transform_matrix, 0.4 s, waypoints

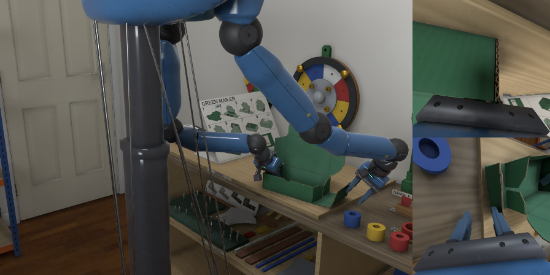R 572 -229 57, -15 49 -86, -26 82 52, 46. L 464 80 42, 61 20 -77, -31 95 1, 13. Base. Camera -584 -1170 685, 48 83 -29, 86 -50 0
right matrix: -0.954 -0.260 -0.151 0.572 -0.300 0.817 0.493 -0.229 -0.005 0.515 -0.857 0.057; gripper: 0.046
left matrix: -0.730 -0.309 0.609 0.464 -0.232 0.951 0.205 0.080 -0.643 0.008 -0.766 0.042; gripper: 0.013
base: 0.000 0.000 0.000

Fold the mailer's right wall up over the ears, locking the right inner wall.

right matrix: -0.959 -0.256 -0.118 0.572 -0.279 0.811 0.515 -0.225 -0.036 0.527 -0.849 0.056
left matrix: -0.704 -0.312 0.638 0.465 -0.217 0.950 0.225 0.087 -0.676 0.020 -0.737 0.026; gripper: 0.004
